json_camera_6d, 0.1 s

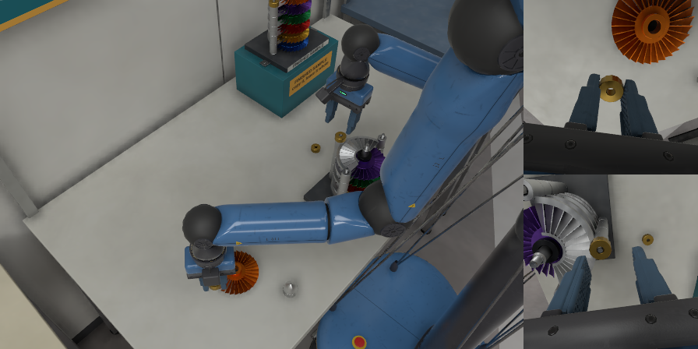R 189 -127 1097, -4 62 78, -78 -51 36, 49. L -101 230 977, 0 62 78, 99 -9 7, 26. Base. Camera 1004, -1 -62 -78
{"right": {"position": [0.189, -0.127, 1.097], "rotation": [-0.618, 0.600, -0.507, -0.785, -0.506, 0.358], "gripper": 0.049}, "left": {"position": [-0.101, 0.230, 0.977], "rotation": [-0.114, -0.776, 0.620, 0.993, -0.090, 0.070], "gripper": 0.026}, "base": [0.000, 0.000, 0.000]}

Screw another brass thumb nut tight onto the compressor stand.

{"right": {"position": [0.184, -0.140, 1.106], "rotation": [-0.245, 0.753, -0.611, -0.969, -0.217, 0.122], "gripper": 0.049}, "left": {"position": [-0.060, 0.179, 0.989], "rotation": [-0.114, -0.779, 0.616, 0.993, -0.094, 0.066], "gripper": 0.000}, "base": [0.000, 0.000, 0.000]}
